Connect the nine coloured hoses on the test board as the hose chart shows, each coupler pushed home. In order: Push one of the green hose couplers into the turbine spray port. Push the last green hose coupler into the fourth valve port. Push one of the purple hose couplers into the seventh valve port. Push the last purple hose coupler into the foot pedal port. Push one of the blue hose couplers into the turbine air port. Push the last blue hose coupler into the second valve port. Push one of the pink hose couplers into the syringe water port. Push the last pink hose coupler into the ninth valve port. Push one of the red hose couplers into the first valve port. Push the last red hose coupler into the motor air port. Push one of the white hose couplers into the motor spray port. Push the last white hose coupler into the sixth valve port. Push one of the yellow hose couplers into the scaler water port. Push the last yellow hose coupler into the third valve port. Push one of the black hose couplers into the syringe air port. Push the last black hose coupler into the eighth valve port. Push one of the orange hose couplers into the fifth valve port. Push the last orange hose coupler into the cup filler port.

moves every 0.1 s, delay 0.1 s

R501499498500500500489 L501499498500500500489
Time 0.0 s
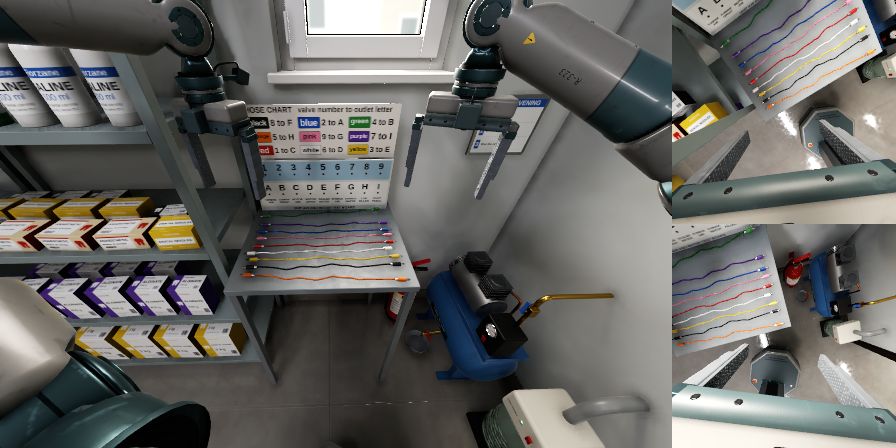C538 R555559356500600500593500463128e609528301 L444562358500600500593500464128e378490304

R500503501501502502500e502500499 L501500497501501497500
R499508506503506505460e509499494 L503501496502501491460
R497518513506511509460e518502489 L504504493504502482460
R495527519509517514489e526511487 L507506491506504473489
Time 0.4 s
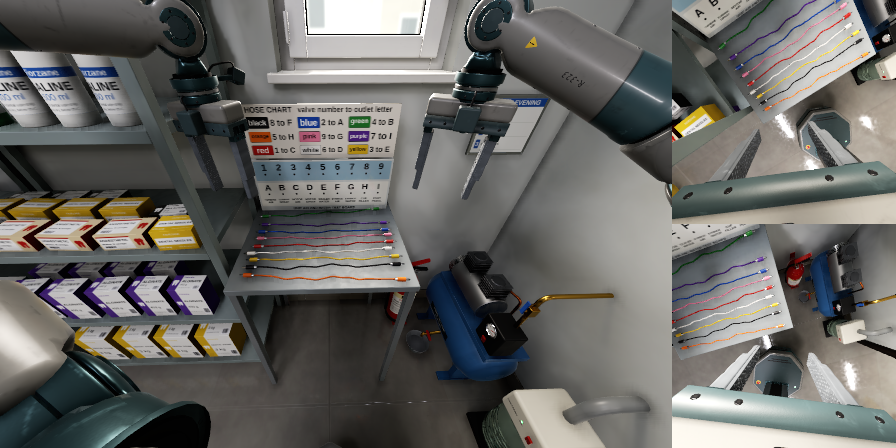C538 R555561357497600502591504460077e610528300 L445562358506600501593495463077e375492304

R495533522510519515460e528522488 L510508490507505469460e442579484
R496534520510518514460 L512508491507505468460e450586486
R498533517508515510478 L515508493506504471478e462591493
R501529511506513506500 L516508495505504475500e474592501
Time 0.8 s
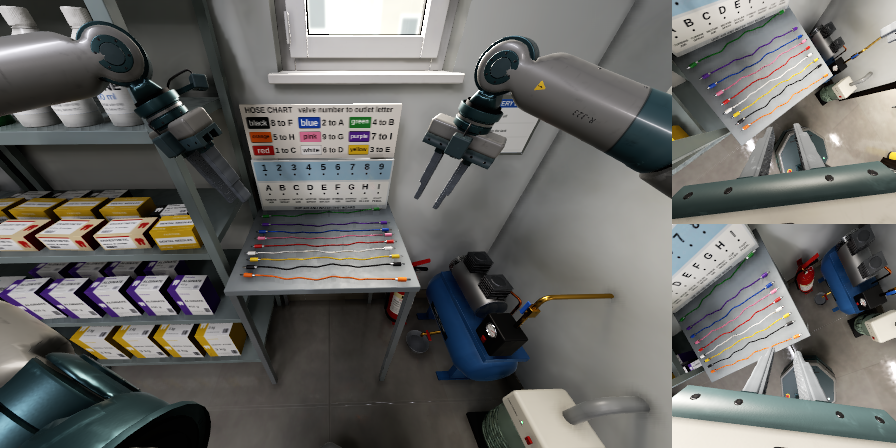C538 R553573365482597515579523443024e620533296 L448565355542590508583465456024e357518298

R502526506504510503500 L517508496504504478500
R503525502502509501500 L517508497503504479500
R505526500501509499500 L518511498503503478500e510608516
R507528498500509497500 L519514500504502477500e514601505
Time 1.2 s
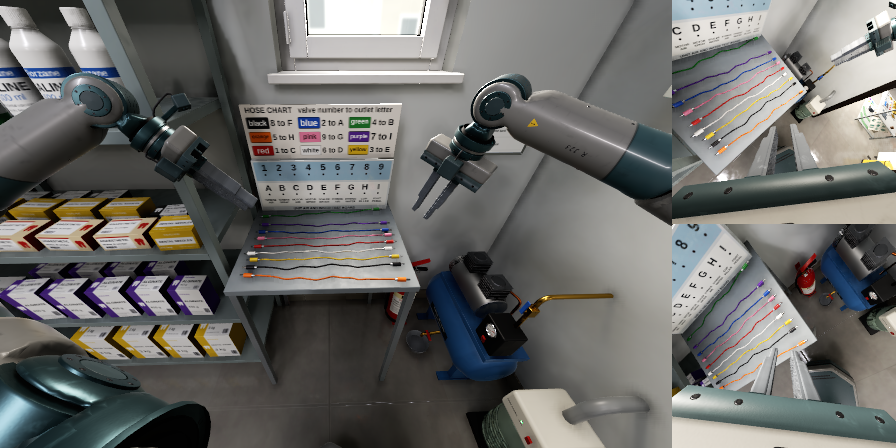C538 R554583368482596522569528434024e624541295 L454568355567574510568446450024e350554301

R510531496499509495500 L520519503504500475500e514593489
R513534494499510493500 L520524507503497472500e520597478
R515539493499511492500 L520532515503493470500e530604469
R517543494499512492500 L520541524503489470500
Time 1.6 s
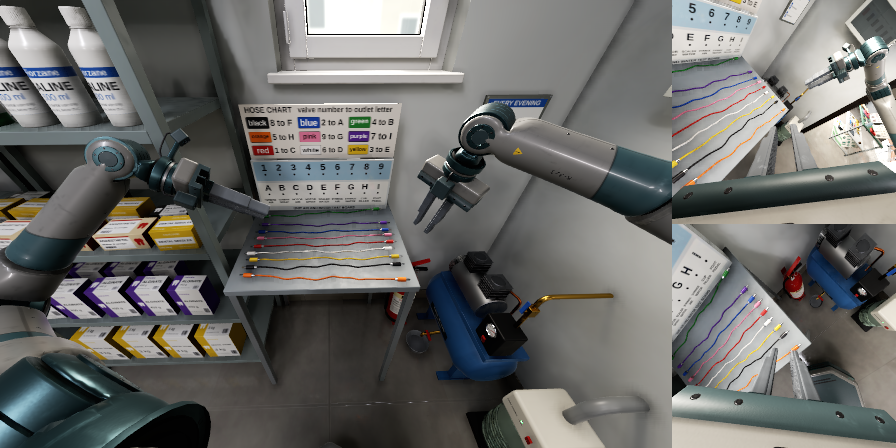C538 R557594367491597523563523426024e625544294 L461576357586549514548429448024e355590299

R520544494499513492500 L522546533504485473500
R524546493500513491500 L525548540505482478500
R526546492501513491500 L528545544507480486500
R527546492502513491500 L531541545509480493500
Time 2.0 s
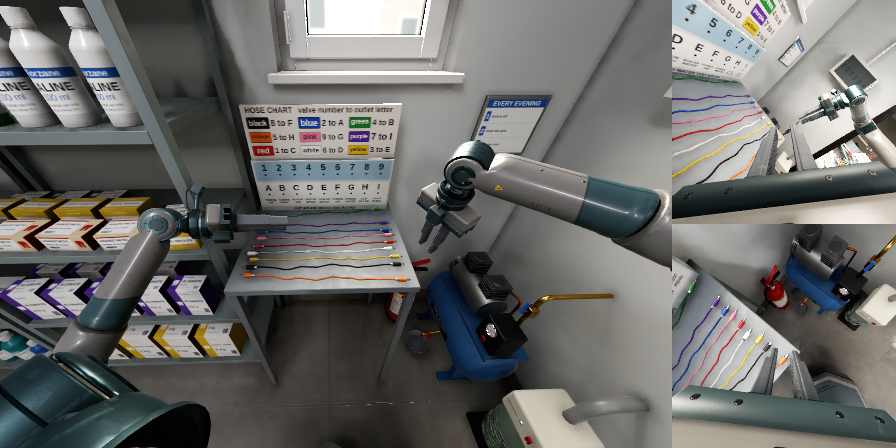C538 R565611365504597522552517416024e626550294 L469593369593518532532419451024e371625287

R528544492502513491500 L533534543510482500500e543536501
R528543491502512491500 L535529540511484505500e543529510
R528541491503511492500 L534525537510485509500e543524515
R528539490503510492500 L534521534509485511500e545522517
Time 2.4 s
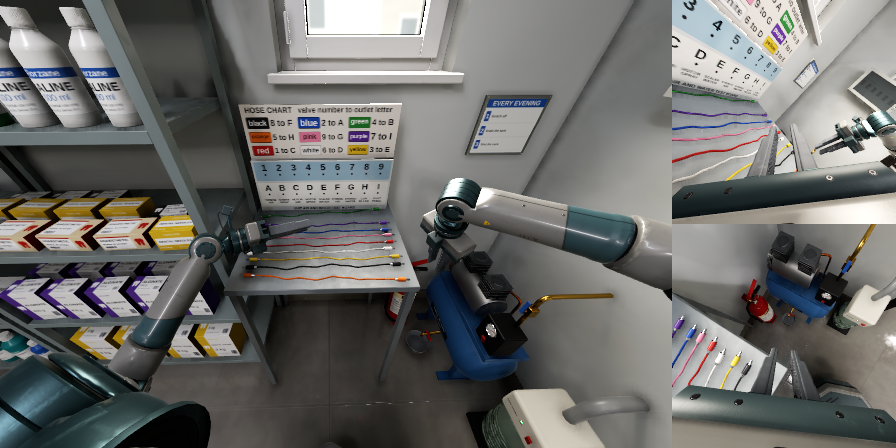C538 R574627363518596523540514410024e627557293 L480605385584512552542425449024e387640285

R528537490504509492500 L532518530508486512500e548520518
R527535490504509492500 L531515527507486513500
R527534490504508492500 L528514524505486513500
R527532489504507492500 L527512522503486513500
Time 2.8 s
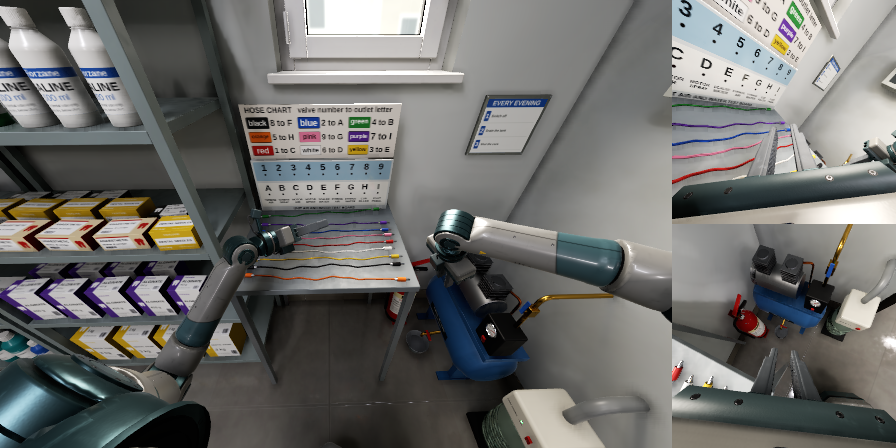C538 R584640360530592524531515406024e629564291 L491613396572518567561437451024e403648290

R527531488504506492500 L525511520501486513500
R527529488505505491500 L524511518499485513500
R527528488505505491500 L523512516497485513500
R528528487505504490500 L523514514496484514500
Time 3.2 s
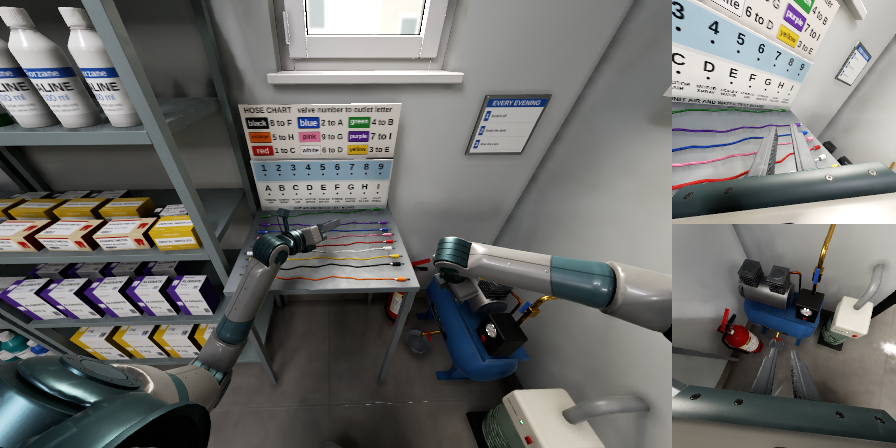C538 R593652356541587526526517405024e631571288 L500617403556527578577448463024e423652295

R528528487505503490500 L522514512494484515500
R526527486505501489500 L521515510493483515500
R521522488504500489500 L517512508493485513500
R514516490503500491500 L513509505494488510500
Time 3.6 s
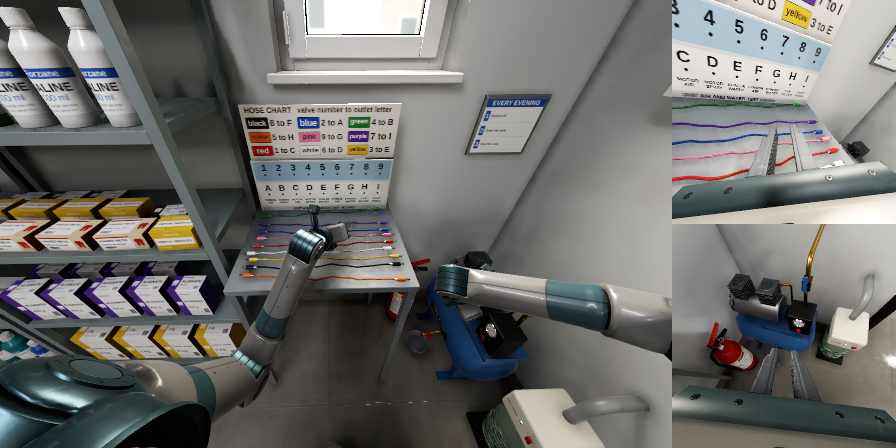C538 R603662352553580530525519405024e632577285 L508623408534541584590461482024e445653300

R507509494502499494500 L506505502496492507500
hold
L500500499
hold
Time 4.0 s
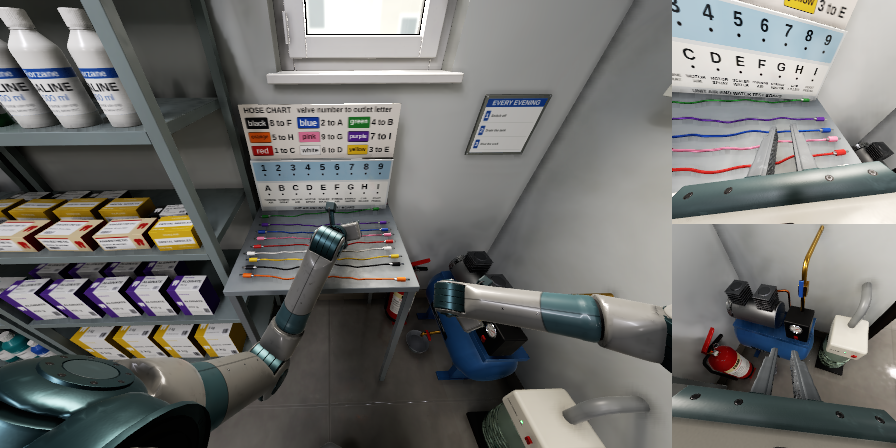C538 R606666350558575532527520406024e631581285 L510625409523547585594468492024e456651303

hold
hold
hold
L499498499
R499498499
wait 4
R500497499 L500496499
R500493499e499494501 L500493499e501493501
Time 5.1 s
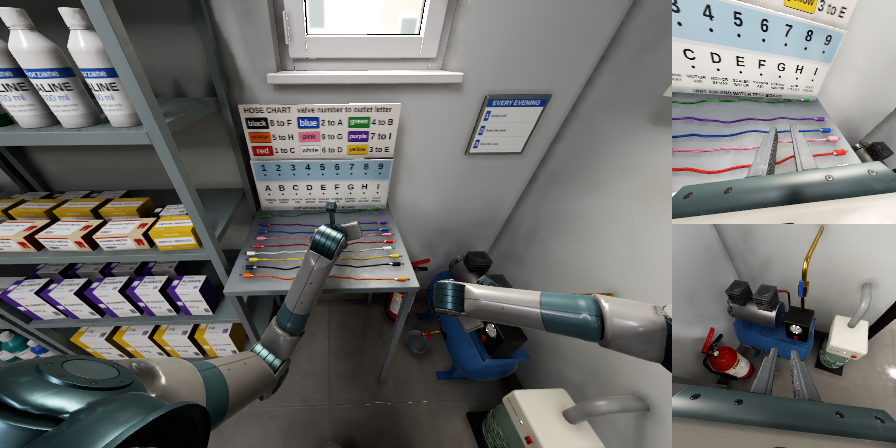C538 R606665350558575532527520406024e631581285 L510625409523547585594468492024e457651303

R500487500e499488501 L500487499e501488501
R500482500e498483501 L499482499e500482500
R499478499e498480501 L499478499e500478500
R499473499e499476501 L499473499e501474501
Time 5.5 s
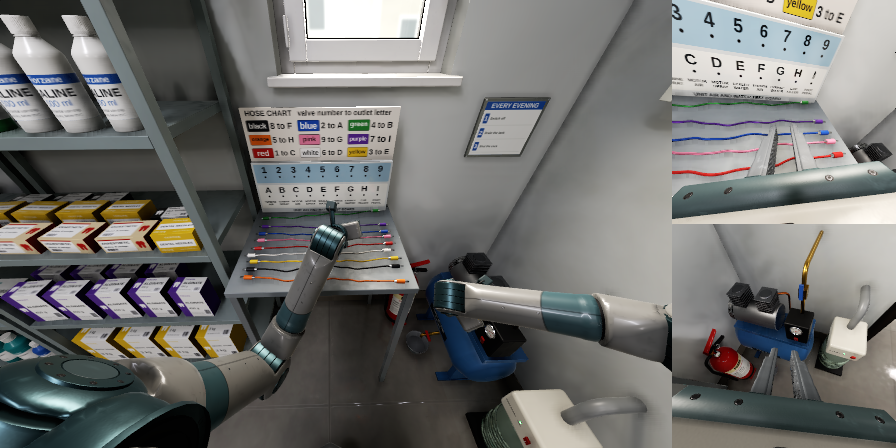C538 R606665350558575532527520406024e631580285 L510624409523547585594468492024e457651303

R499469499e500472501 L499469499e502472503
R500468499e500472501 L499468499e502472504
R500470499e500474501 L500470499e502473503
R500473499e499476501 L500473499e501474502
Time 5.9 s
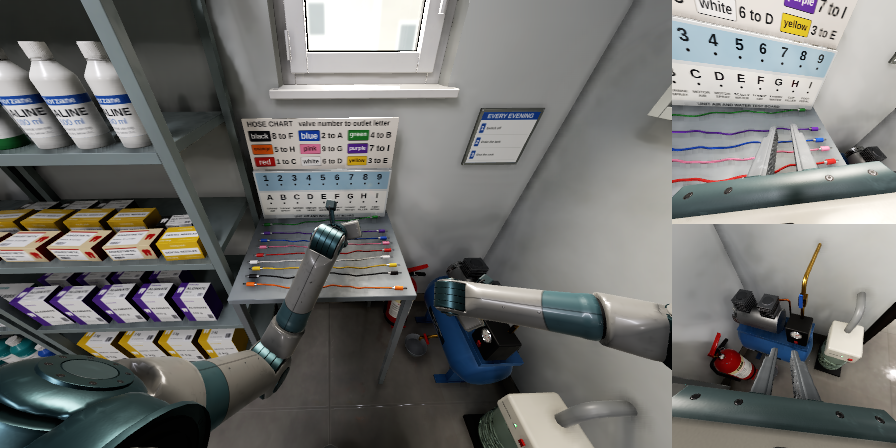C538 R606664350558575532527520406024e632580285 L510623409523547585594468492024e457651304

R499474499e499476501 L500474499e501474501
R499474499e499475501 L499474499e500474501
R499473499e499475501 L499473499e501474501
R500474499e499476501 L499474499e500474501
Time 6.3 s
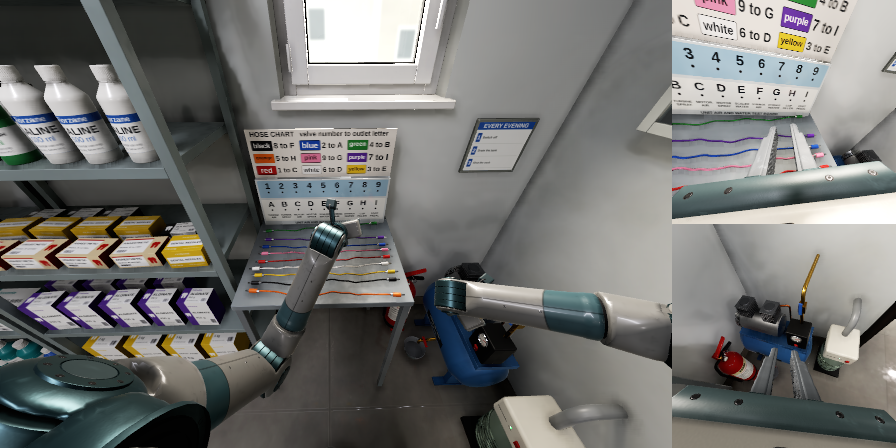C538 R606663350558575532527520406024e632579285 L510623409523547585594468492024e457650304

R500473499e499475501 L499473499e501474501
R500474499e499476501 L499474499e500474501
R499475499e498476501 L499475499e500475500
R499474499e498476501 L500474499e500474501
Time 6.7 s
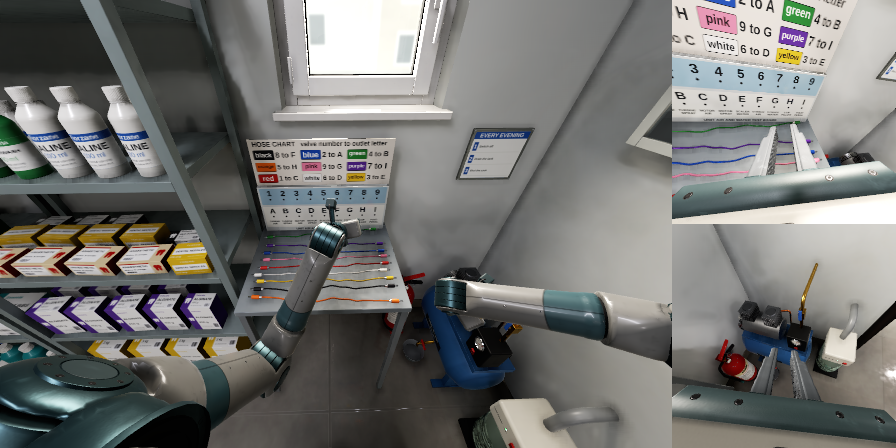C538 R606663350558575532527520406024e632579285 L510623409523547585594468492024e457650304

R499475499e498476501 L500475499e500474501
R500473499e499475501 L499473499e501474501
R500475499e499476501 L499475499e501475501
R500475500e499477501 L499475499e501475501
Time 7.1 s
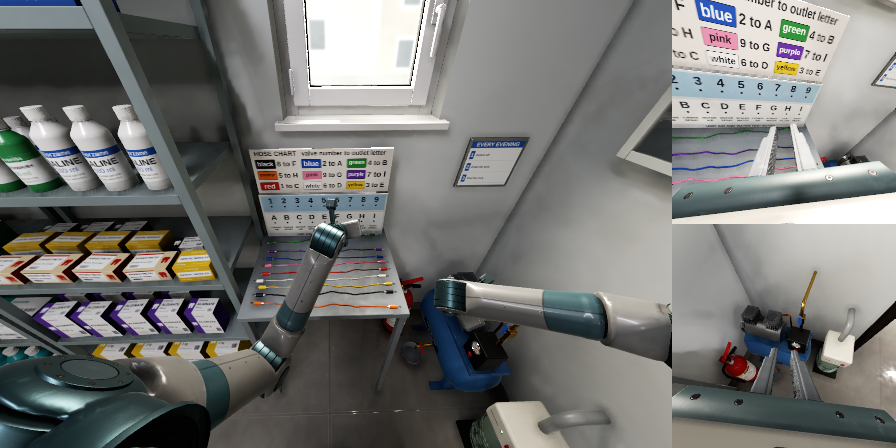C538 R606664349558575532527520406024e632579285 L510623409523547585594468492024e457651304

R499475499e498477501 L500475499e501475501
R499474499e498477501 L500474499e501474501
R499473499e499475501 L499473499e501474501
R499474499e499476501 L499474499e500474501
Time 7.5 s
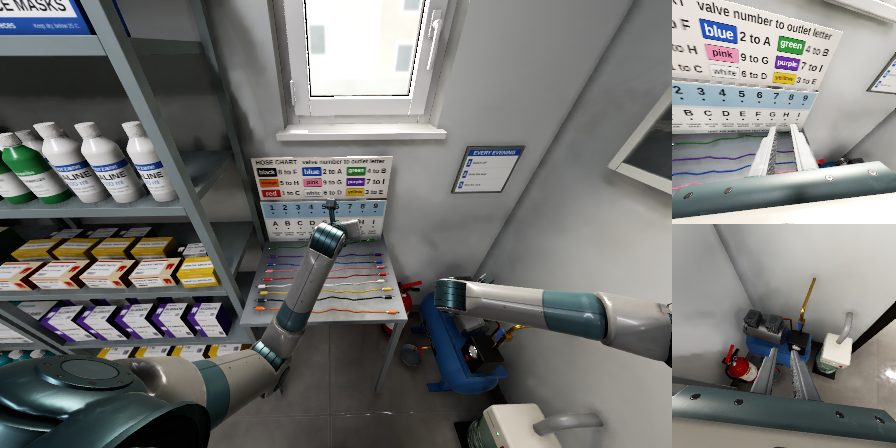C538 R606664350558575532527520406024e632579285 L510623409523547585594468492024e457651304

R500474499e499476501 L499474499e500474501
R500474499e499476501 L499474499e500474501
R500474499e499475501 L499474499e501474501
R499474499e498475501 L499474499e501474501
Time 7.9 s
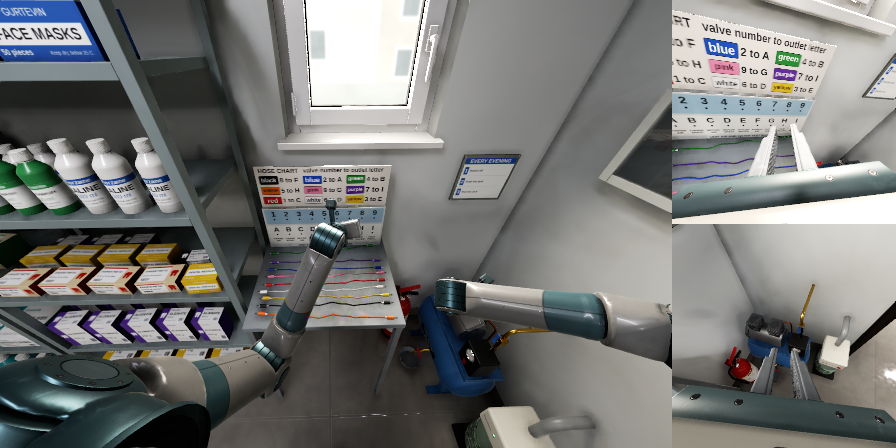C538 R606664350558575532527520406024e632579284 L510623409523547585594468492024e457651304

R499475499e498476501 L500475499e500474500
R499478499e497478501 L500478499e499475498
R499483499e497483501 L499484499e499480498
R499489499e498489501 L499489499e499487499
